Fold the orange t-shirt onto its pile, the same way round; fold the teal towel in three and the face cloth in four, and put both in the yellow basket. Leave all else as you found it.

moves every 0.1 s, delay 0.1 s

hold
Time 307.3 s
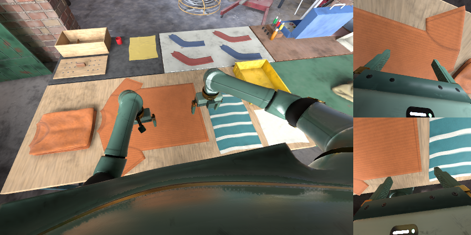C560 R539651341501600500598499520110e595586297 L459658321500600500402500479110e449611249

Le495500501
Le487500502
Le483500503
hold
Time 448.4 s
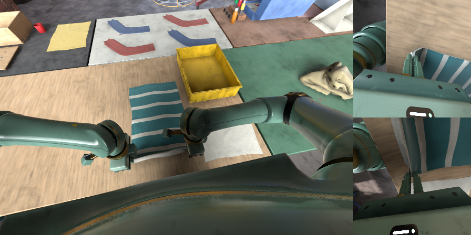C560 R516635289501600496481504598008e586582303 L458635277501600496482504598004e389557272

R496483520496500499500 L495484520495500500500
R496485522495500499500 L495485521495500499500
R495487524495500499500 L496487523495500499500
R495489525495500499500e494491507 L495489524495500499500
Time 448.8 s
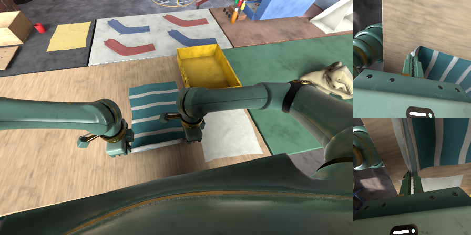C560 R514628297502599489481511598008e585576308 L456628286502599489481511598004e389551274

R495491525495500499500e492493506 L495491525495500499500
R496492526495500499500e492493507 L495492526495500499500
R496495526495500499500e490493507 L495495526495500500500
R495497527496500499500e488495506 L495497527495500500500
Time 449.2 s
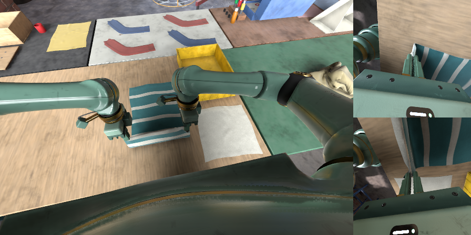C560 R512625308504598481482519596008e581573310 L454624297504598482481519596004e392548277

R495499527496500499500 L495499527495500500500
R495502526496500499500 L495502526495500499500
R495504526496500499500 L495505525496500499500
R495506526497500499500 L495507525496500500500
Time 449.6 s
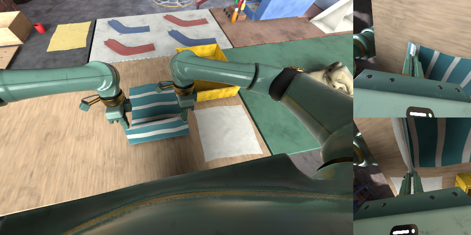C560 R510625319505596474482526595008e575572312 L452625308505597474482526595004e396549280

R496509525497500499500 L495509524497500500500
R496511524498500499500 L495510523498500500500
R496512522499500500500 L495512522498500500500
R496514521499500500500 L496514521
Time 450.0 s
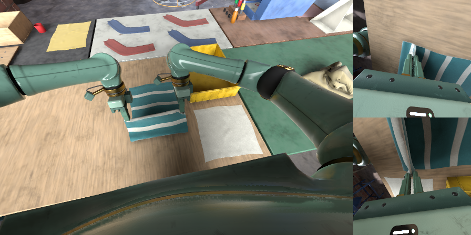C560 R508629329506595469483531593008e568572313 L450628318506595470482531593004e403553284

R497516519 L496516519
R497518517 L497517516500500500500
R498519514 L497518514
R498518511 L497518512
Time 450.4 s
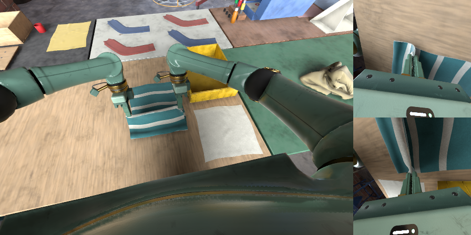C560 R507636337506594468483533593004e560575312 L449635326506594468482533593004e410558287

R498517509 L498518509
R499517508501500500490 L498517507
R499516505 L499515505
R500514504 L499513504
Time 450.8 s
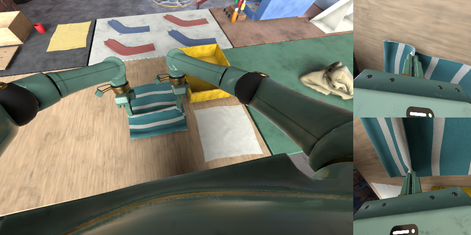C560 R506643341506594468483533593003e555577311 L448642330506594468482533593004e416563287

R500511502 L499511502
R500509501 L500508501
R500506500 L500506500
R500504500 L500505499
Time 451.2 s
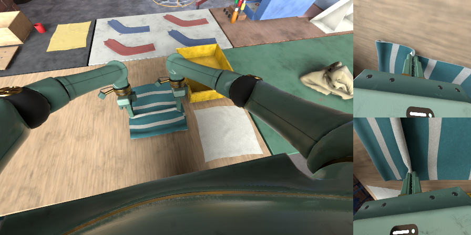C560 R506647342506595468482533593003e552578310 L448647331506595468482532593004e418566288

hold
hold
hold
R503501500 L501500500
R504500500501500500500 L502499500
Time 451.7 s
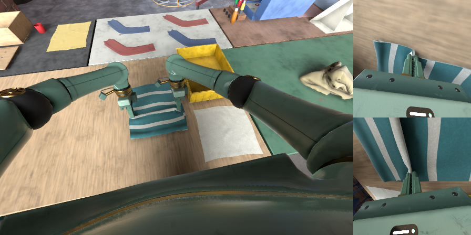C560 R506648342506595468482533593003e552578310 L447647331506595468482532593004e418566288

R505500501504500500500 L503499500504501501500
R505500501508500501511 L503499501507501502510
R503500502511500502500 L501500502510500502500
R500501504513500502511 L500502504513500502522
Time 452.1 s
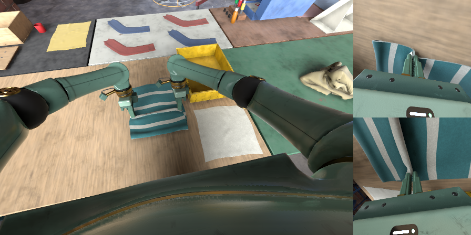C560 R507647342505597475482525595014e559579310 L449647331504597474482526595004e415565287

R499502507513500502500 L499502506514500502500
R498502507513500503500 L498501508514500502500e486493496
R499501507513500503500 L499501507513500502500
R499500506512500502500 L499501506512500502500
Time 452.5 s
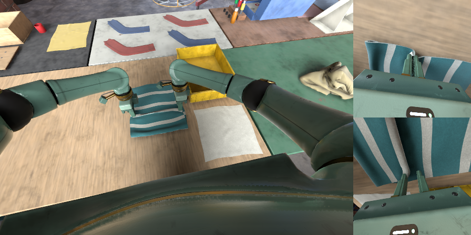C560 R507648345501600494482506598026e565581309 L448647334501600494481506598023e408562285

R499500506509500502500 L499500506509500502500
R498500508506500501500 L498500508506500501500
R499500510504500501500 L498500510505500501500
R499500510504500501500 L498500510504500501500
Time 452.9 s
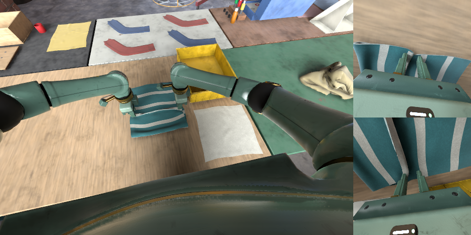C560 R506648348500600505482495598026e567582308 L448648337499600505481495598026e407562284

R499499509504500501500 L498499509503500501500
R498499509503500500500 L498499509503500500500
R498500509503500500500 L499499509503500500500
R498500509503500500500 L498500509503500501500
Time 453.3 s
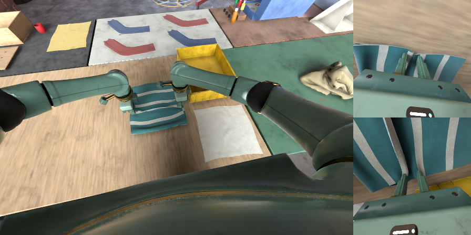C560 R506648352499600510482490598026e566581308 L447647341498600510481490598026e408562284

R498499508503500501500 L498499509503500501500
R498499509503500501500 L498499509503500501500
R499496508 L499496508501500500500
R499492508499500500500 L499492508499500500500
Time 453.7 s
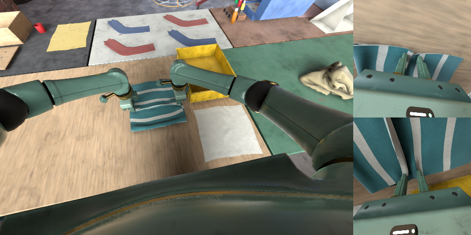C560 R505647356498599513482487597026e565581309 L446647344497599513481486597026e409562285

R499487508 L499486508
R498483509 L499482509
R498480507 L498481508
R498480507 L498482507
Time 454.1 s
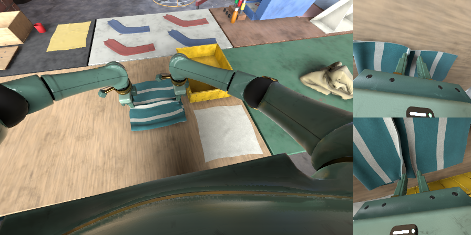C560 R504642359498599512482488598026e563577311 L445641348497599512481488597026e410559286

R499486505 L499486505
R499491503 L500491503
hold
L500498500
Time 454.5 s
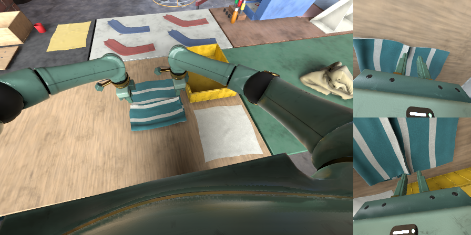C560 R504636361498599512482488598026e563575312 L445636350497599512481488597026e409557287

hold
hold
R500499500 L500498499
Re501503501 Le498498501
R500498499e502506502 Le496500502
